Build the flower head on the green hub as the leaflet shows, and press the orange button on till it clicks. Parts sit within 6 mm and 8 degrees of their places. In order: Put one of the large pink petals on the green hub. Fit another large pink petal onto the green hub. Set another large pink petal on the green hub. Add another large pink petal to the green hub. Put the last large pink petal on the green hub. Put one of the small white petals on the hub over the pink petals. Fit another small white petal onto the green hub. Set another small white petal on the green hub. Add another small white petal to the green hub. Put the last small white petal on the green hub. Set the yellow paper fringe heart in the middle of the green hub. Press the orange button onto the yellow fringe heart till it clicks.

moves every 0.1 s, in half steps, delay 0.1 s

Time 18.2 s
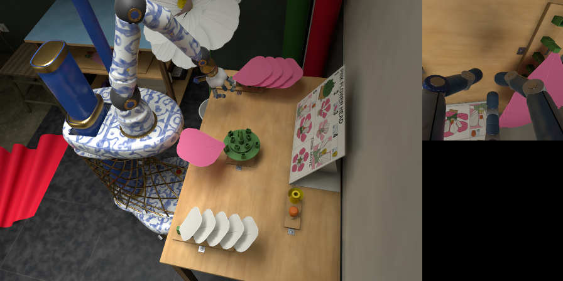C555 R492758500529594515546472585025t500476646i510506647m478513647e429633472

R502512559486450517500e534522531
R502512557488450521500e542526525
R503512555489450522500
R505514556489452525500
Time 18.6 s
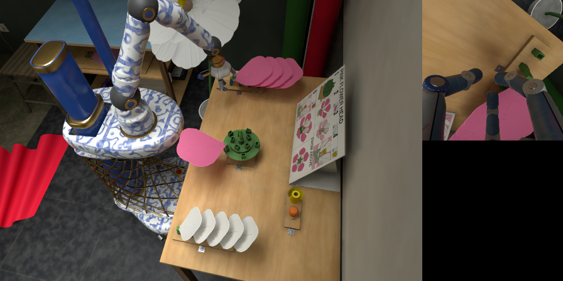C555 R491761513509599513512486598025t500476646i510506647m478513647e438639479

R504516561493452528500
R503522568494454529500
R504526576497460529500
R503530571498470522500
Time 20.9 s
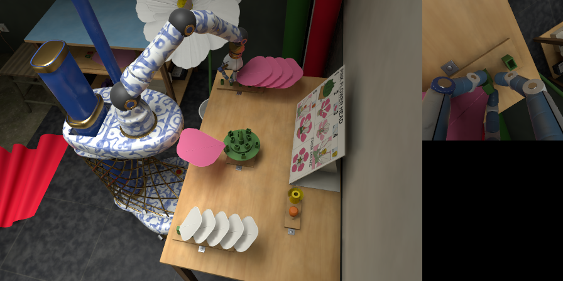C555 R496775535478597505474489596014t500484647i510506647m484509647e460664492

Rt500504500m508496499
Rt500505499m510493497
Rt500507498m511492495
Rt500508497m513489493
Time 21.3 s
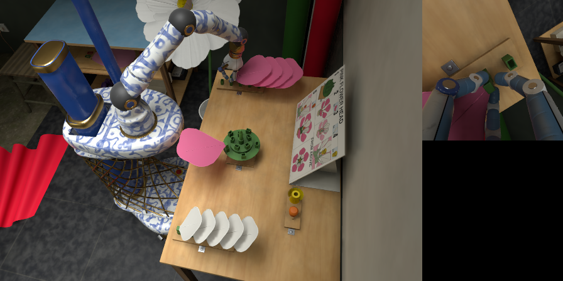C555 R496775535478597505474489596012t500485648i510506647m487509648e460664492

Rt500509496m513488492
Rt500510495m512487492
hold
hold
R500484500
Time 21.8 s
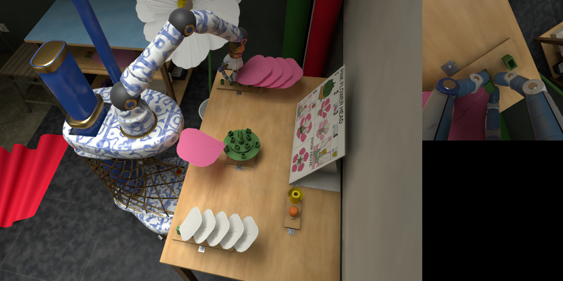C555 R496775535478597505474489596012t500486647i510506647m487509648e460664492

R503464500
R501450498
R500446497
R500446484498502499500e478468489
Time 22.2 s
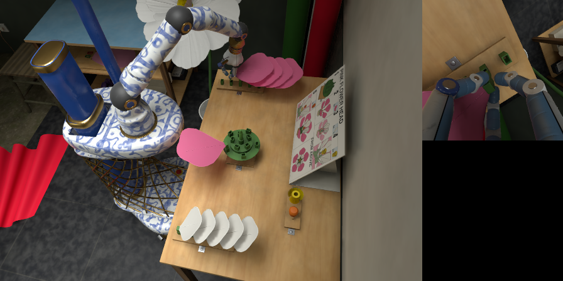C555 R496766535478597505474489596012t500486647i510506647m487509648e457659490

R504450467498504499500e477464481
R506450443498508499500e479460466
R507448420497514500500e475456455
R506448409496522499500
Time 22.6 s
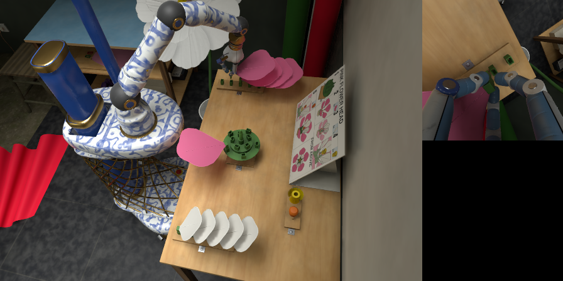C555 R497755523480598506480490597012t500486647i510506647m487509648e452650483

R507452401494530498500
R508458397494534498500
R508460394493536499500
R506462396493538499500
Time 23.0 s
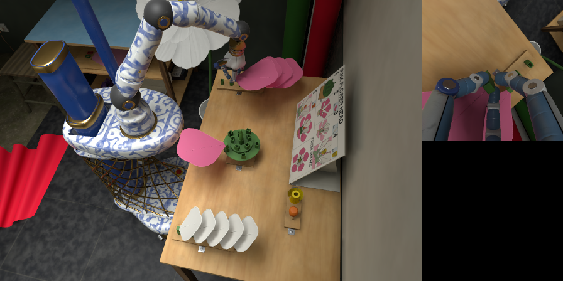C555 R499745501483598507504494600012t500486647i510506647m487509648e445641473

R509466396494540498500
R508466394494538498500
R508468394494538498500
R508470394494538498500
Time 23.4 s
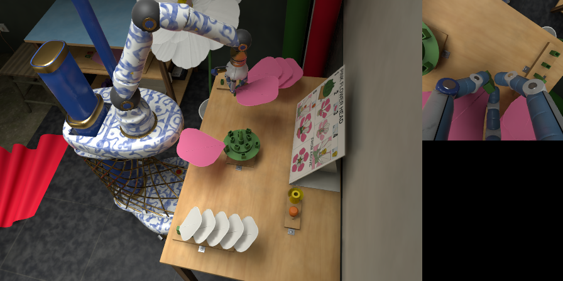C555 R500738478487599508534497594012t500486647i510506647m487509648e439636464

R509472393494538498500
R507476391494540498500
R507480391496540499500
R507486391496538499500
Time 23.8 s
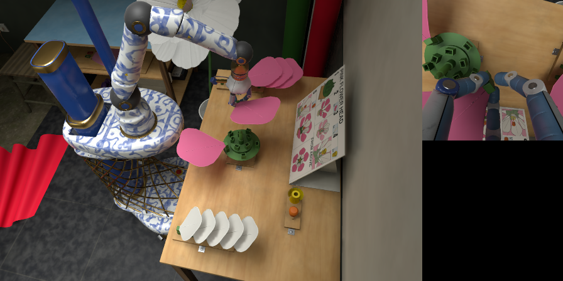C555 R502733455491599508560499580012t500486647i510506647m487509648e436635458

R507494391496538499500e510504482
R506506396497536497500
R507518401497532497500
R505530416497526497500
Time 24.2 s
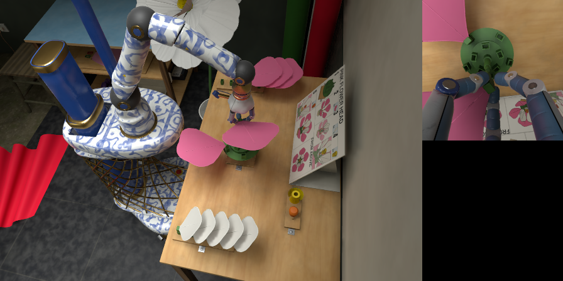C555 R504734432494599509579499561012t500486647i510506647m487509648e440637453

R504542433498520499500
R503554450498514499500
R502564463498510499500
R501562477
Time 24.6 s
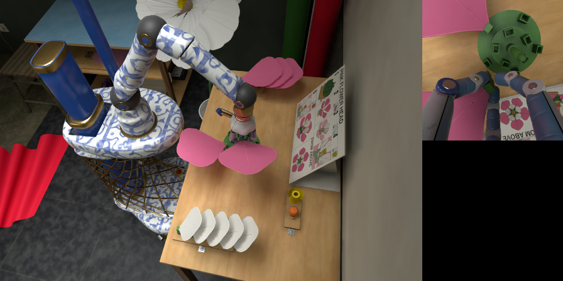C555 R505745420496600509586499551012t500486647i510506647m487509648e447641448

R501552490498502499500
R500530497
hold
R499500502
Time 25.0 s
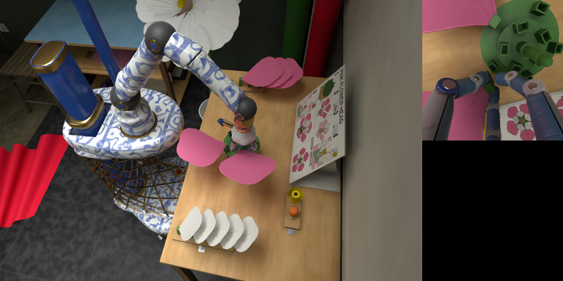C555 R505753418496600508587499550012t500486647i510506647m487509648e450644447

hold
hold
R500500503503498500500
R501502508504496498500
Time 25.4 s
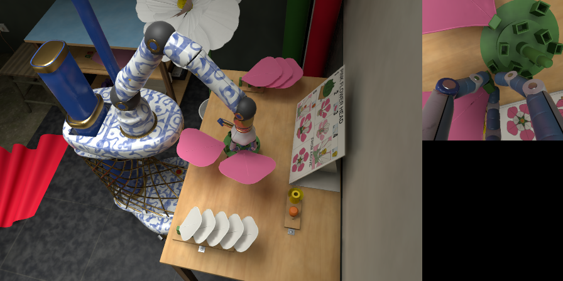C555 R505753419496600509586499550012t500486647i510506647m487509648e450644446

R501506508505496497500
R501508508507498498500
R499508507506498500500
R500508503
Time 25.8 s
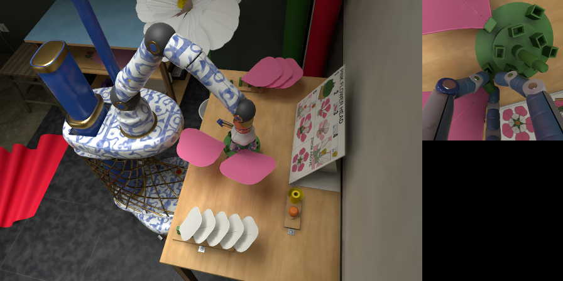C555 R505754421497599513585495552012t500486647i510506647m487509648e450644445

R500510500
R500512500
R499510502
R499510502
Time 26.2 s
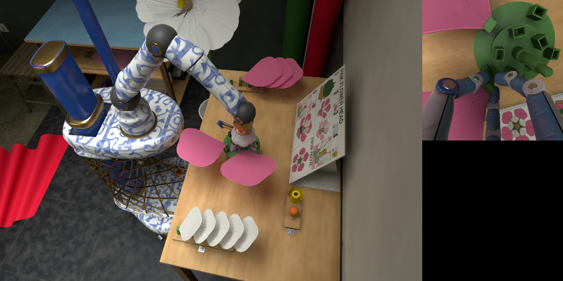C555 R505757421497599513585495552012t500486647i510506647m487509648e452645445

R500512500
R500512500
R500510500
R498510499
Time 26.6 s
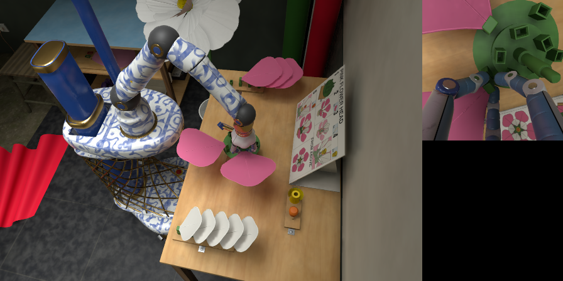C555 R505759421497599513585495552012t500486647i510506647m487509648e453646444

R498510499
R500510500
R500508500
R500500500
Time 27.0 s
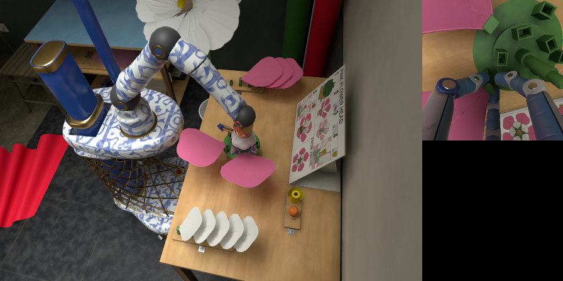C555 R505761421497599513585495552011t500486647i510506647m488509648e453647444

hold
R500500500
hold
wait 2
Rt500493500m495503500
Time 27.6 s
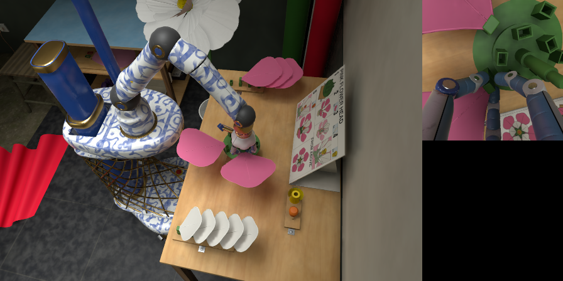C555 R505761421497599513585495552011t500486647i510506647m488509648e453647444

Rt500490498m492504500
Rt500491497m493504499
Rt500489498m492505499
Rt500496501m496502500
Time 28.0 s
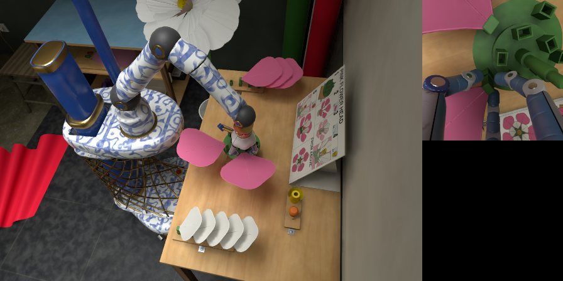C555 R505761421497599513585495552024t500475645i510506647m481513647e453647444

Rt500499502m498500500
Rt500503502
hold
hold
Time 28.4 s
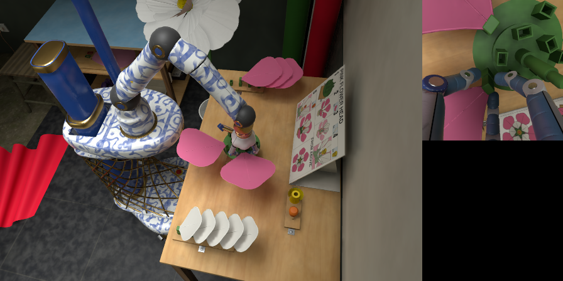C555 R505761421497599513585495552025t500475647i510506647m478513647e453647444

Rm500499500
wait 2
R500478503507500501500t500503500i509505500m503498500
R499456504513500500500
R498440506
R501432508
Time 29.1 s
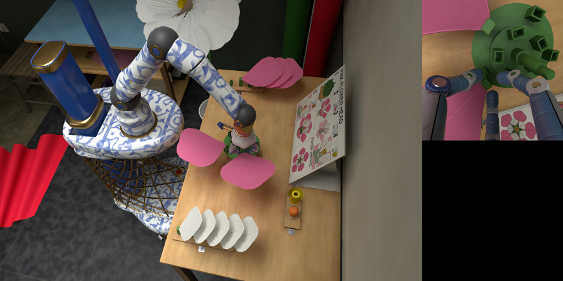C555 R505754422497598519585492552026t500478647i517510647m481511647e450644443

R500440521498502499500
R500454534497504495500
R499468554495506491500
R498478571492510485500
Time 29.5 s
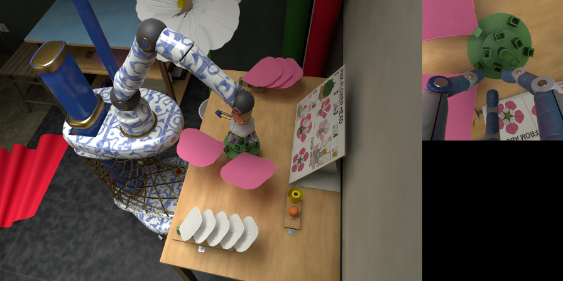C555 R505743427501599517586491550027t500478647i519511647m481511647e442638448

R498492590488518477500
R498502605487524468500
R496512611491526464500
R496518611498526465500
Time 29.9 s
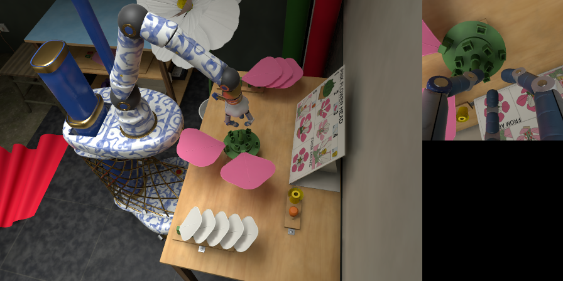C555 R505742448521598506590478539027t500478647i519511647m481511647e428631458

R497524610507524472500
R498528608513524482500
R498532605518522491500
R499534607523522501500
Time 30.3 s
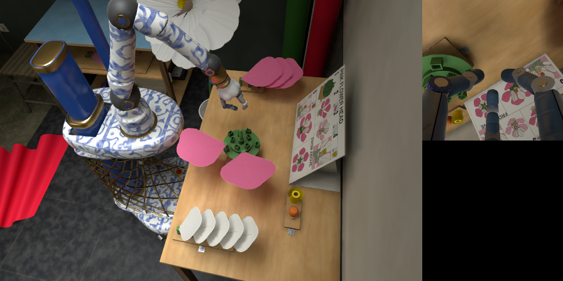C555 R505748471539592505590461520027t500478647i519511647m481511647e426631465

R501536605524522512500
R502536603522520521500
R502536603519520534500
R504536605517520545500
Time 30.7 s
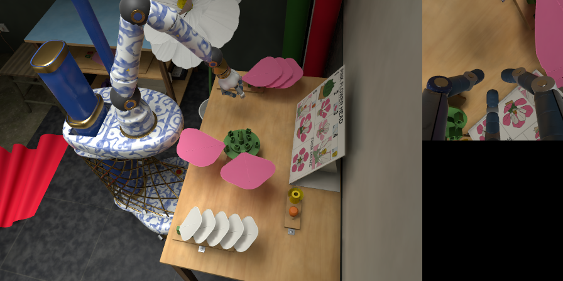C555 R505756494530594513595470499027t500478647i519511647m481511647e436637475

R506538604514520551500
R505538603510518553500e576574561
R505540600506514546500
R503540596502510535500
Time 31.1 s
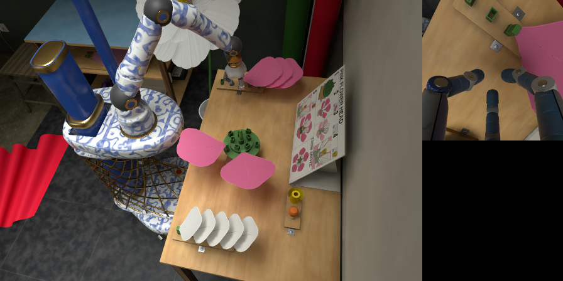C555 R504764517496598519598508484027t500478647i519511647m481511647e450651489

R501534577502506523500
R501528555501502511500
R506524531493500505500
R511524515486500504500
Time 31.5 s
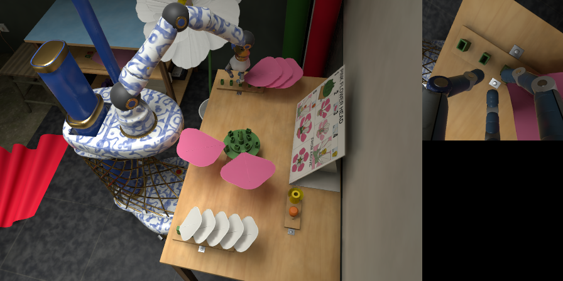C555 R504771533481597518596522480027t500478647i519511647m481511647e456663497

R515526504482502503500
R513524500482500503500
R508514499487500503500
hold
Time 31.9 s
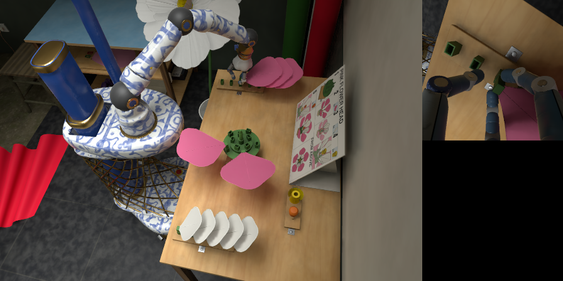C555 R507776533478597506595522477027t500478647i519511647m481511647e458671502

hold
hold
R500498497501498498500
hold
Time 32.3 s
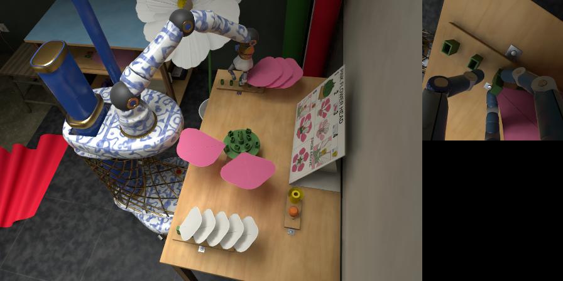C555 R507776533478597505595522477027t500478647i519511647m481511647e458671502

hold
hold
Rt500509500i494497500m506497500
hold
Rt500508500i494497500m506496500
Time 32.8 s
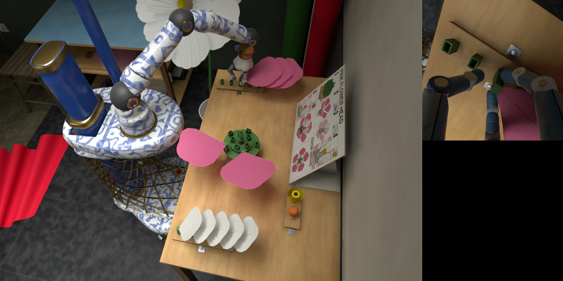C555 R507776533479598505595522478021t500482647i517510647m483510647e458671502

Ri495497500
Ri493496499m505497499
Ri492496498m508497497
Ri490496497m510497496
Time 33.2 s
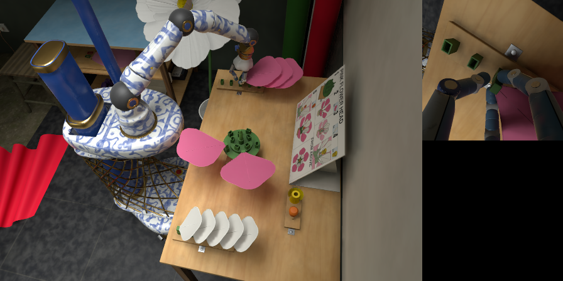C555 R507776533479598505595522478013t500488647i514507648m486507648e458671502

Ri488496495m511497495
Ri488498495m512498495
R498500499i489499495
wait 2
R500486494511500499500
R501470490521500497500
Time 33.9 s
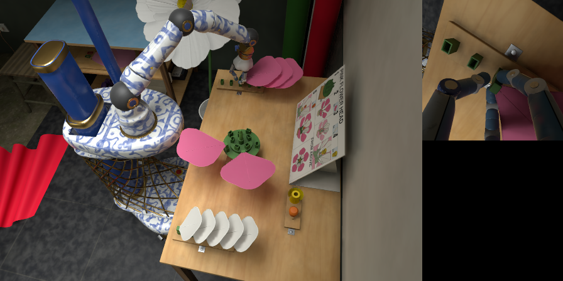C555 R507775533479597508595522479013t500488647i514507648m487507648e458669501

R499458489522500495500
R498456490515500497500
R500462487507500498500
R502470476
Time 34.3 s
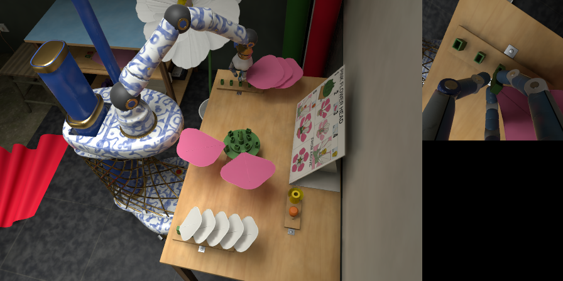C555 R507766530482596520596522481012t500488647i514507648m487507648e456660493

R506474453
R508474431
R511474412496500499500
R511474402494500498500
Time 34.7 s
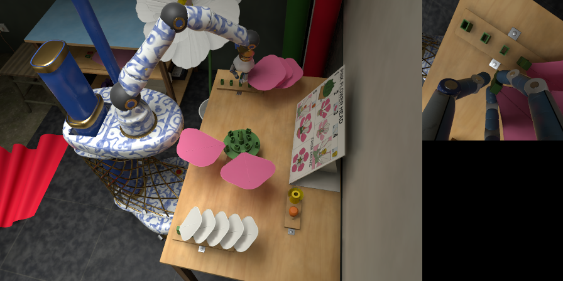C555 R509761516483597519596521481012t500488647i514507648m487507648e455655486

R511474400494500498500e492478470
R512476398493500499500
R512478398491500498500
R512478398491500498500
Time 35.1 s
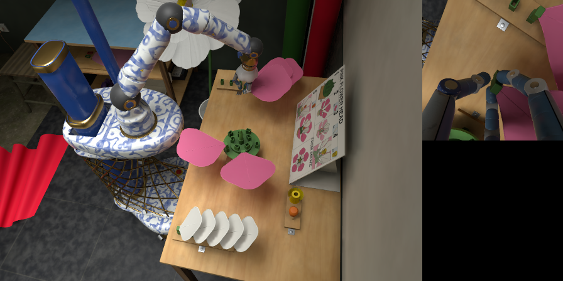C555 R512756494485598515596518480012t500488647i514507648m487507648e454650479

R511478397491500498500
R511478397491500498500
R511480397493500496500
R512482398493500496500
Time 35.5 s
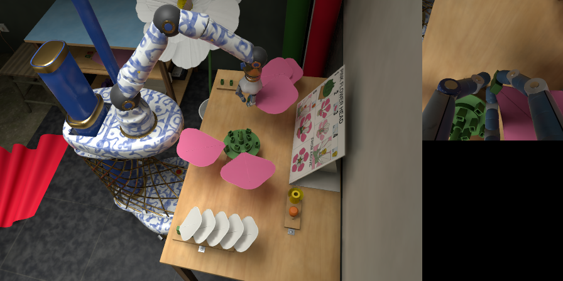C555 R514751471487599510597515479012t500488647i514507648m487507648e453647471

R512484398491500498500
R512486398491502498500
R511490397494500498500
R510496401494500498500
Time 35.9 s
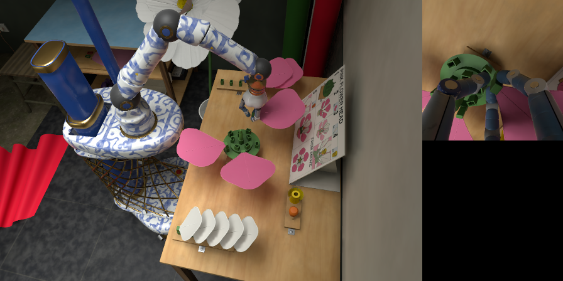C555 R517748449489599505597512478012t500488647i514507648m487507648e455647463

R509504414
R507510433
R506518455498500499500
R503524474
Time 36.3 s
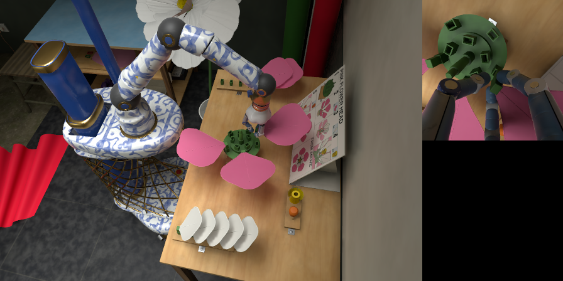C555 R518750434490599503597511477012t500488647i514507648m487507648e458650457

R501516490e509508505
hold
hold
hold
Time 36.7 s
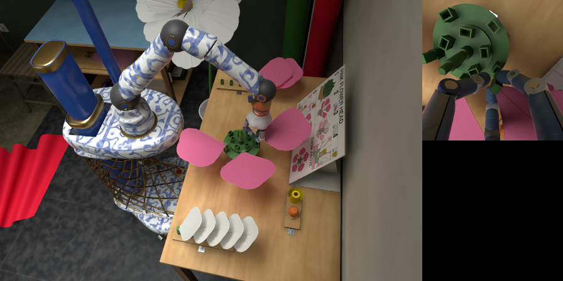C555 R519753432490599503597511477012t500488647i514507648m487507648e459651458

R500500500
R500504500500498500500
R500508497
R500510497500498500500
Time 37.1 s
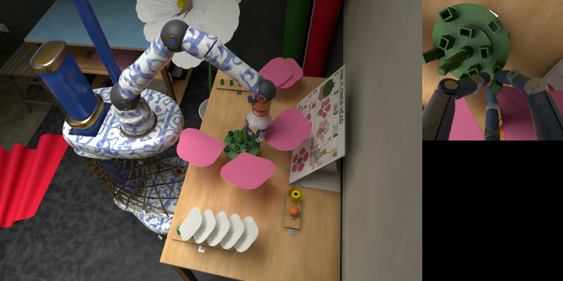C555 R519754432490599503597511478012t500488647i514507648m487507648e460652457

R498510499500498500500
R498512499500498500500
R498512499
R498510499
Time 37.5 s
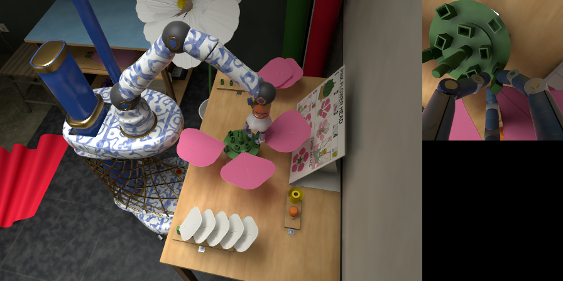C555 R518756432490599503597511480012t500488647i514507648m487507648e461652457

R500510500
R500510500
R500510500
R500510500
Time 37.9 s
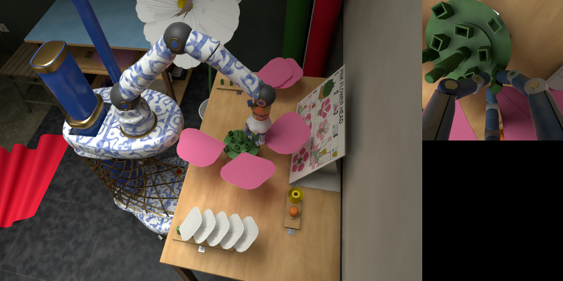C555 R518758432490599503597511480012t500488647i514507648m487507648e462653457

R500512500
R500512500
R500510500
R500510500
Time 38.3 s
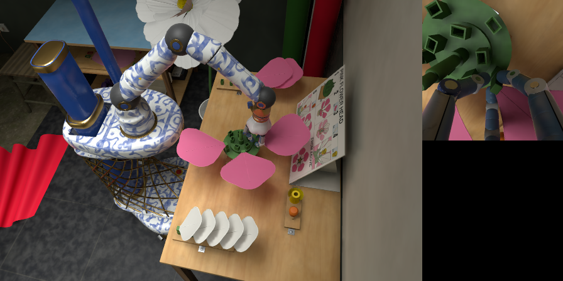C555 R518761432490599503597511480012t500488647i514507648m487507648e463655457

R500508500
R500500500
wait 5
Ri502501500m498501500
Ri505503499m495503499
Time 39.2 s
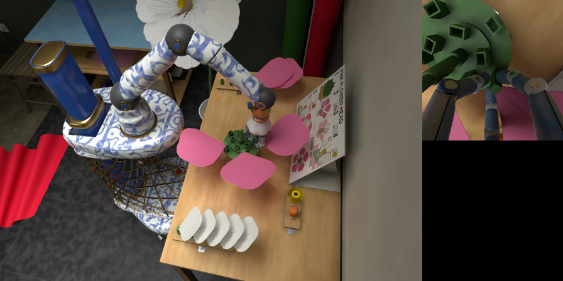C555 R519761432490599503597511480012t500488647i514506647m487506647e463655457

hold
Ri505503499m495503499
Ri505504500m494504500
Rm496504501
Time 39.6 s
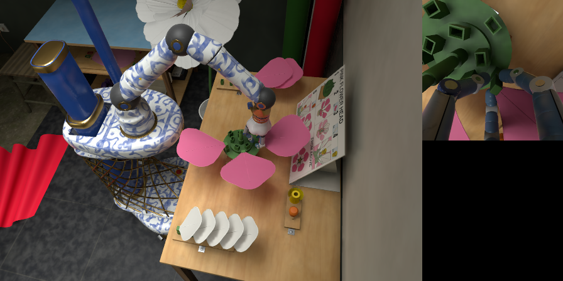C555 R518762432490599503597511480020t500488647i519509646m481509646e463655457

hold
Ri500501500
hold
hold
R497480500502500507500
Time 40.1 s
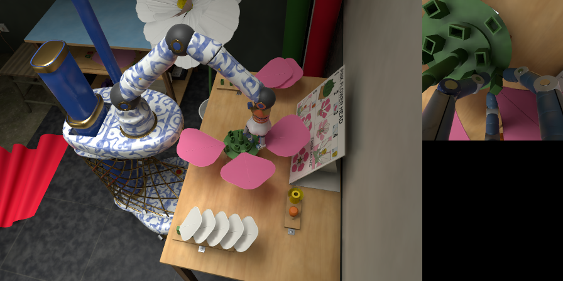C555 R519762432490599503597511480025t500488647i521512647m478512647e463655457

R494460500504500514500
R496456502
R500460506
R500474518
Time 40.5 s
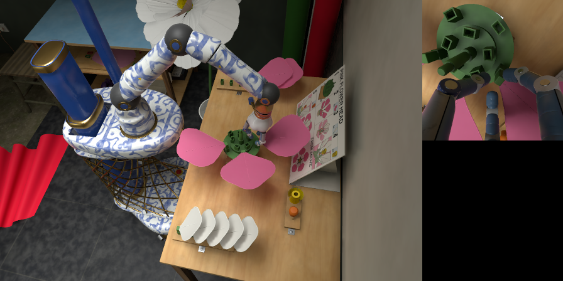C555 R518753432484599505597517480025t500488647i521512647m478512647e461653457

R499488536500500497500
R497498560497500487500
R495504584498500475500
R493508599498500459500
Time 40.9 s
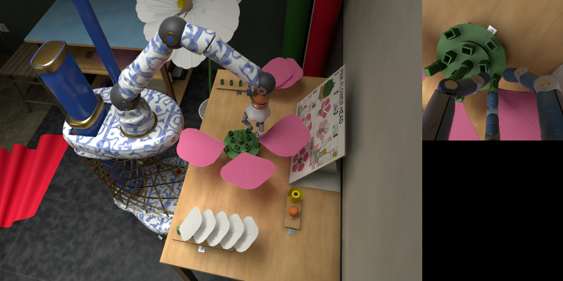C555 R517752445494600503598507480025t500488647i521512647m478512647e455647462

R492510603500500448500
R491512604504500446500
R492514606507500451500
R495514605510500464500
